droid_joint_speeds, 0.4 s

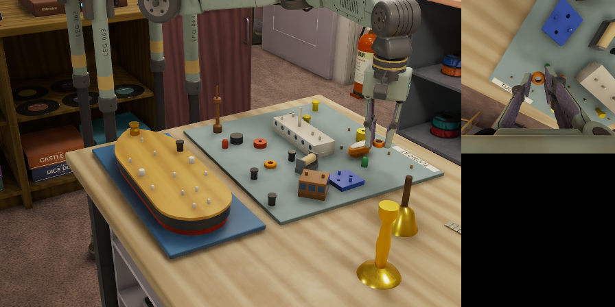R joints -43 100 97 57 78 90 42, 869 162 79, 0 0 -100, -83 -56 0, 24. Torso joints 584. Base. Camera 1607 -662 587, -75 47 -46, 53 85 0

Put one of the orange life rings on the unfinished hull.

[0.01, -0.01, 0.01, -0.02, 0.00, 0.00, 0.00, 0.87, 0.000, 0.035, -0.016, 0.001]
